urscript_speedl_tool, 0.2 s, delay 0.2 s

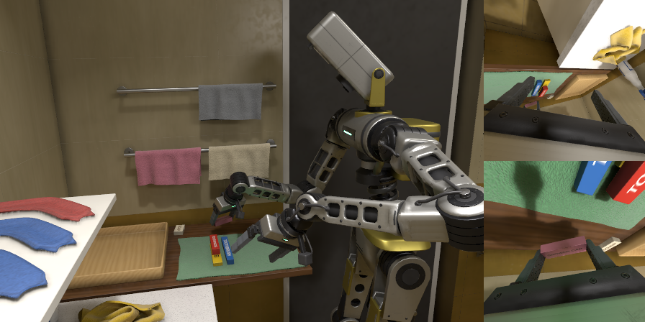R -92 513 1241, -35 82 45, -79 0 -61, 78. L 20 417 783, -61 70 37, -78 -46 -41, 110. Base. Camera 571, -1 23 97, 100 3 0

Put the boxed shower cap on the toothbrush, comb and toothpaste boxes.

speedl(in_tool([0.046, 0.048, -0.037, -0.37, -0.01, -0.53]), a=5) # right
rq_move(88) # right
speedl(in_tool([0.000, 0.000, 0.000, 0.00, 0.00, 0.00]), a=5) # left
rq_move(0) # left
set_base([0.000, 0.000, 0.00])
